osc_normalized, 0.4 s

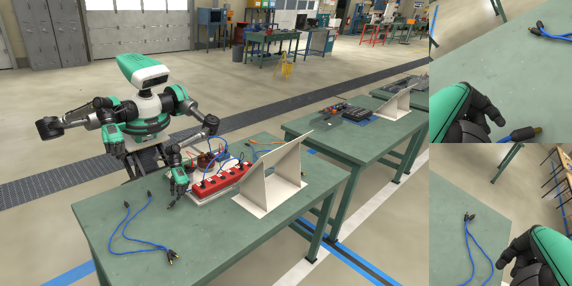R 466 -324 320, 1 1 -100, 99 -14 1, 16, tips 15 25 124, 16 68 125, 6 44 74, -10 40 66, -21 39 60. L 539 -118 57, -1 -23 -97, -100 -2 2, 15, tips 15 -25 125, 15 -68 126, 6 -44 74, -10 -40 66, -22 -39 60. Base. Camera 1429 -644 917, -67 57 -48, 63 77 4

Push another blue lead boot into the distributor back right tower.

[0.000, 0.000, 0.000, 0.000, 0.000, 0.000, 0.69, 0.000, 0.000, 0.000, 0.000, 0.000, 0.000, 0.000, 0.000, 0.000, 0.000, 0.000, 0.000, 0.000, 0.000, 0.000, 0.007, -0.041, -0.041, 0.019, -0.004, 0.018, 0.67, 0.000, 0.000, 0.000, 0.000, 0.000, 0.000, 0.000, 0.000, 0.000, 0.000, 0.000, 0.000, 0.000, 0.000, 0.000, 0.000, 0.000, 0.000]
